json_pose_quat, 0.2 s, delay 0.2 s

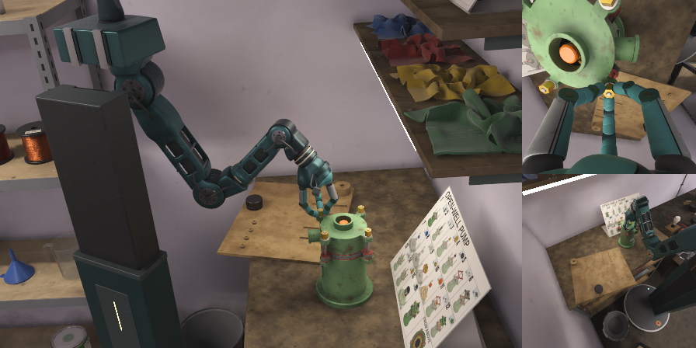R 232 -420 239, 12 -8 -99, 4 100 -7, 14, tips 0 -15 153, 14 8 153, -12 7 153. Base. Camera -928 -946 1041, 75 46 -47, 48 -87 -8
{"arm": {"position": [0.232, -0.420, 0.239], "rotation": [0.059, 0.018, 0.997, -0.038], "gripper": 0.014, "thumb": [0.000, -0.015, 0.153], "index": [0.014, 0.008, 0.153], "middle": [-0.012, 0.007, 0.153]}, "base": [0.000, 0.000, 0.000]}

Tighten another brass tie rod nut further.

{"arm": {"gripper": 0.011, "thumb": [0.000, 0.008, 0.139], "index": [-0.015, -0.009, 0.132], "middle": [0.015, -0.008, 0.132]}}
